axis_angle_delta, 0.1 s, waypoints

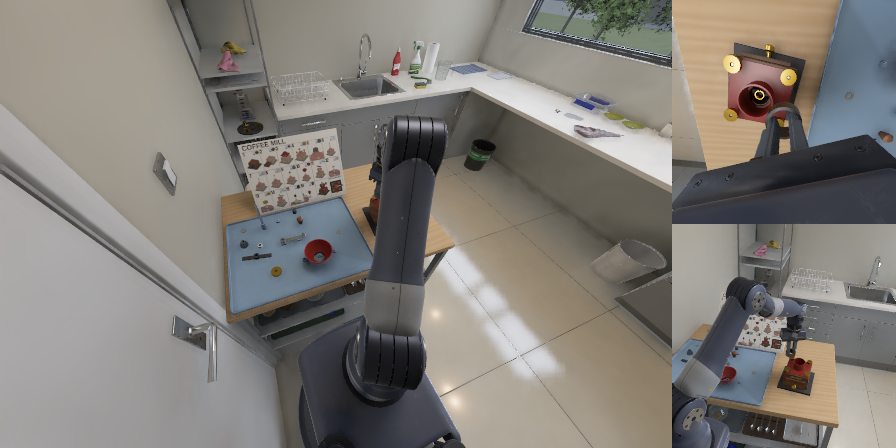R 552 -279 170, 0 -1 -100, -37 93 0, 15. Base. Camera 13 123 748, 60 -24 -76, -38 -93 0

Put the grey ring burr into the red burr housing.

position: -0.9 -4.0 0.2; rotation: 0.34 0.93 -0.12 0.2; gripper: 1.9
base: 0.0 0.0 0.0
